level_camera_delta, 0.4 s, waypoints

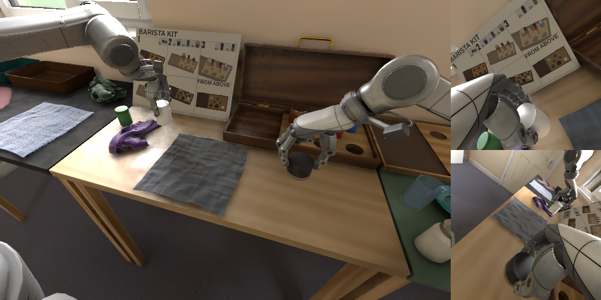R 178 338 340, 1 100 0, -93 1 36, 50, tips 13 16 134, 26 82 136, 7 83 136, -11 47 60. L -199 319 565, 0 100 0, -15 0 -99, 41, tips 13 -17 134, 26 -75 135, 7 -75 135, -11 -47 60. Base. Head 17 41. Camera 431, 0 66 75, 100 0 0

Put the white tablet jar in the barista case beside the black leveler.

R547478555500499500486t502525496i498488498m500487497r500500500 L533450491500504500485t501475495i498512497m499512496r500500500 B500500500
